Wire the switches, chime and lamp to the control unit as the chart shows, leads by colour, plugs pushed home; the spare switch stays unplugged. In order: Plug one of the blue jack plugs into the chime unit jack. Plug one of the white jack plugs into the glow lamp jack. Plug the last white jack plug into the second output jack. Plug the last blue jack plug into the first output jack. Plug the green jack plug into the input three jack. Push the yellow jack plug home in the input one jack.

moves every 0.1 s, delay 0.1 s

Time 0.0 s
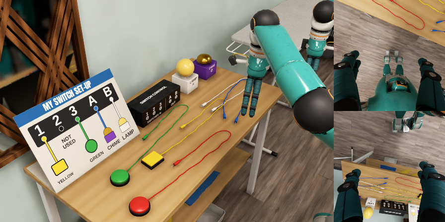C537 R624663518499600500464500407126t500425646i512574647m488574647e685612561 L562650466499600500536501593126t500575645i512426647m488426647e575610393

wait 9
Rt500501500i500499500m500499500 L500500499
R500499500t500509500i500491500m500491500 L501503493500500501500
Rt500512500i500488500m500488500 L502506484501500502500
Rt500511499i500489499m500489499 L503511470502500504500
Rt500508499i500490499m500490499 L504516457503500506500
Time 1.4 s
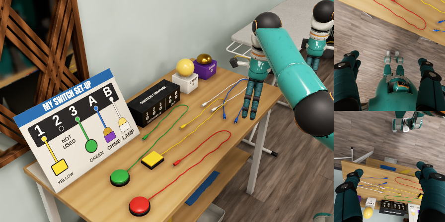C537 R624662518499600500464500407115t500433646i512565647m488565647e685611561 L562651462498600500536501593126t500575645i512426647m488426647e574610389

Rt500506500i500489500m500489500 L505519449503500507500
Rt500506500i500488500m500488500 L506520446503500507500e506522440
Rt500506500i500488499m500488499 L506521445503500507500
Rt500507500i500488494m500488494 L505521445502500507500
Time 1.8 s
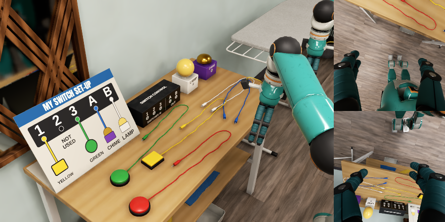C537 R624662518499600500464500407092t500443646i512552647m488552647e685611561 L564659442487599505536500593126t500575645i512426647m488426647e577617365

Rt500508500i500487489m500487489 L506521445502500507500
Rt500509500i500487486m500487486 L506521445503500507500
Rt500509496i500489490m500489490 L506521445503500508500
Rt500509492i500490495m500490495 L505520449502500507500
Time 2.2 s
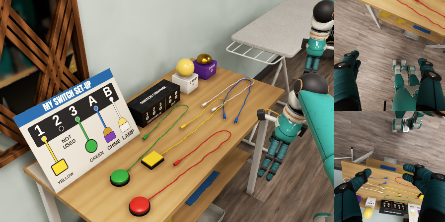C537 R624662518499600500464500407065t500452646i512534636m488534636e685611561 L566668418476597509536500593126t500575645i512426647m488426647e588630340

Rt500509488i500491498m500491498 L504513465501500505500
Rt500512487i500494499m500494499 L502506482
Rt500510492i500495500m500495500 L501503491500500501500
Rt500508496i500497500m500497500 L500503493
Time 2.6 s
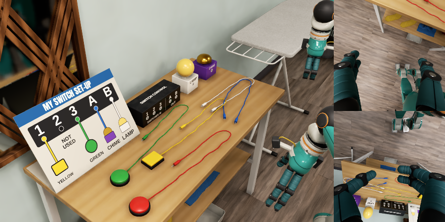C537 R624662518499600500464500407040t500466633i512523631m488523631e685611561 L568674402468594512536500593126t500575645i512426647m488426647e602642325

Rt500506499 L501503492500499501500
Rt500505500 L501504491
Rt500504500 L501503492501500501500
Rt500505499i500498499m500498499 L500503492
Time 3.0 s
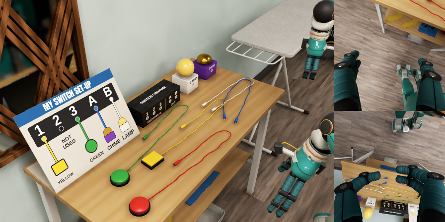C537 R624662518499600500464500407029t500475629i512520631m488520631e685611561 L568675399467594512535501594126t500575645i512426647m488426647e606644323

Rt500501500i500499500m500499500 L500503492501500501500e514504494
Rt500502499i500497499m500497499 L501504491501500501500e522497493
Rt500501500i500501500m500501500 L501503491500500502500e527488495
L501502491e533481496
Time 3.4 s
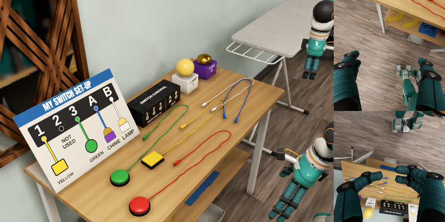C537 R624662518499600500464500407024t500478629i512519630m488519630e685612561 L569677395466593513535499594126t500575645i512426647m488426647e613646320

R500500500 L501502491500500501500e538475500
L501502491500499501500e543469504
L501503492e544465509
L501502494500500501500e536470512
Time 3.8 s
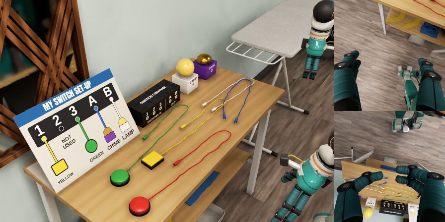C537 R624662518499600500464500407024t500479629i512520630m488520630e685611561 L569678392464592513535500594126t500575645i512426647m488426647e629636320

Le519485507
hold
hold
hold
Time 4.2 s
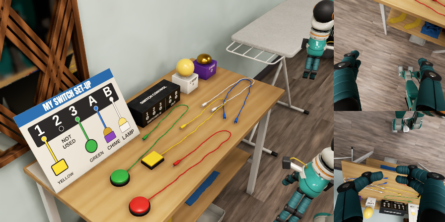C537 R624662518499600500464500407024t500479629i512520630m488520630e685611561 L569678390463592513535500594126t500575645i512426647m488426647e638628324

hold
R500500500499499500500
R500501499498498500500
R499502497497497500500
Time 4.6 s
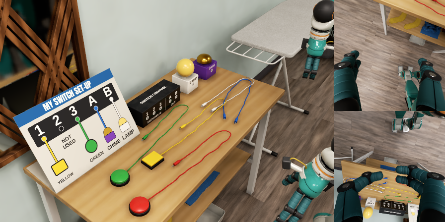C537 R624662518499600500465499406024t500479629i512520630m488520630e685612561 L569678390463592514535500594126t500575645i512426647m488426647e638628324

R499503496495496500500e502501501
R499503495494494501500e504502502
R499504494493493501500e504503503
R498504493491492502500e503504504
